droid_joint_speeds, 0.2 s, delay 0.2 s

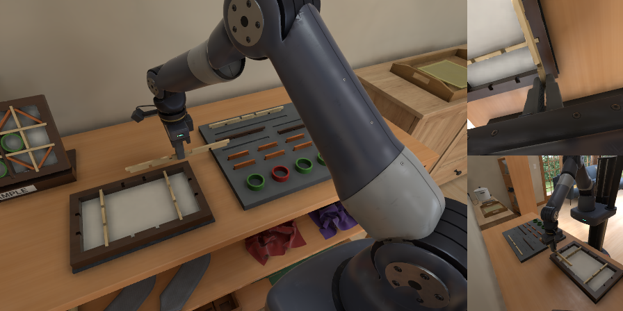R joints -22 57 63 0 60 -68, 585 209 86, 0 -1 -100, 100 0 0, 6. Torso joints 524. Base. Camera 6 302 605, 67 -30 -68, -41 -91 0

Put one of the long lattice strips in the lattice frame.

[-0.40, 0.10, -0.16, 0.00, 0.06, 0.40, 1.00, 0.000, 0.000, 0.000, 0.00]
